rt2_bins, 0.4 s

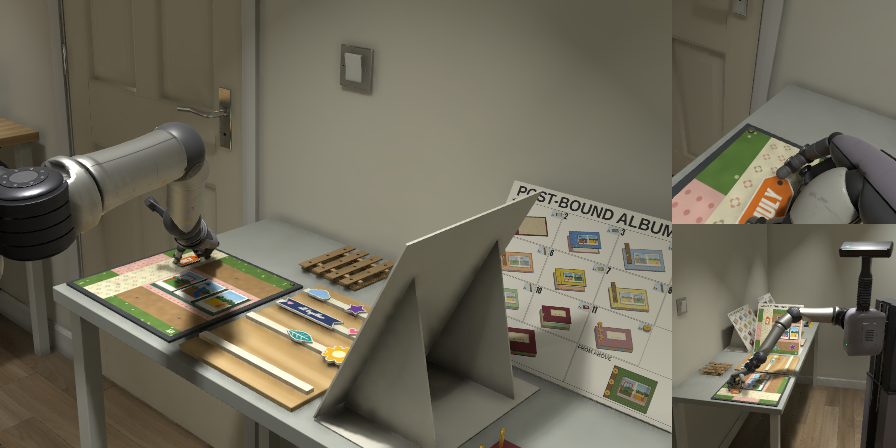R 669 -11 820, 21 54 -82, 93 -36 1, 27, tips 14 11 104, 14 64 105, 5 37 55, -8 36 49. Base. Camera -722 -888 1509, 87 35 -35, 38 -92 3

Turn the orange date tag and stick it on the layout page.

0 128 128 133 128 128 128 150 127 115 129 127 142 129 128 127 133 128 127 131 128 128 128
